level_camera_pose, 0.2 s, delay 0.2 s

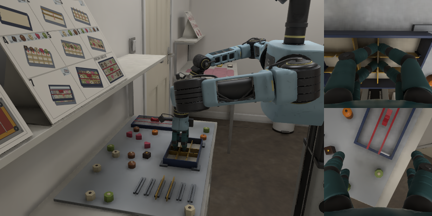R 100 420 1327, -41 91 -9, -20 0 98, 112, tips 19 -66 131, 19 66 131, -19 66 131, -19 -66 131. L 77 510 1031, 0 100 0, 24 0 97, 0, tips 19 7 131, 19 -6 130, -19 -7 130, -19 7 131. Base. Camera 1364, 0 32 95, 100 -1 0
R525605582459591491480500598112t500500500i500500500m500500500r500500500 L519627508500600500524500597000t500500500i500500500m500500500r500500500 B500500500

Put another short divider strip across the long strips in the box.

L519627508500600500524500597010t500508500i500492500m500492501r500508501
